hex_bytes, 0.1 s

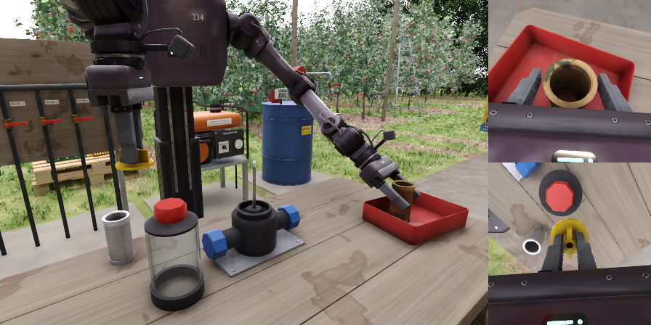R -167 101 412, 0 100 0, 3 0 -100, 17. L 409 295 664, 56 59 -58, -72 0 -69, 76. Base. Camera 362, 0 28 96, 100 2 0

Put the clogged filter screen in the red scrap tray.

800800800800800800FFF8167FE7D4800800800501800800800
